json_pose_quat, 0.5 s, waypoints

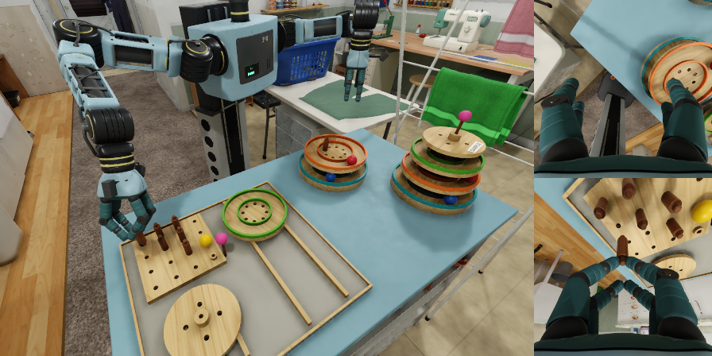R 276 -644 134, 26 -32 -91, 78 63 0, 5, tips 19 -11 131, 19 10 131, -19 8 129, -19 -6 129. L 425 136 224, 0 0 -100, 41 -91 0, 112, tips 19 66 131, 19 -66 131, -19 -66 131, -19 66 131. Base. Camera 728 -740 555, -48 61 -63, 80 60 -3
{"right": {"position": [0.276, -0.644, 0.134], "rotation": [0.190, 0.422, 0.882, -0.088], "gripper": 0.005, "thumb": [0.019, -0.011, 0.131], "index": [0.019, 0.010, 0.131], "middle": [-0.019, 0.008, 0.129], "ring": [-0.019, -0.006, 0.129]}, "left": {"position": [0.425, 0.136, 0.224], "rotation": [0.001, -0.978, -0.208, 0.000], "gripper": 0.112, "thumb": [0.019, 0.066, 0.131], "index": [0.019, -0.066, 0.131], "middle": [-0.019, -0.066, 0.131], "ring": [-0.019, 0.066, 0.131]}, "base": [0.000, 0.000, 0.000]}

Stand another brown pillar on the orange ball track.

{"right": {"position": [0.322, -0.542, 0.202], "rotation": [0.200, 0.295, 0.932, -0.062], "gripper": 0.000, "thumb": [0.019, -0.009, 0.130], "index": [0.019, 0.006, 0.130], "middle": [-0.019, 0.010, 0.130], "ring": [-0.019, -0.007, 0.129]}, "left": {"position": [0.425, 0.135, 0.223]}}
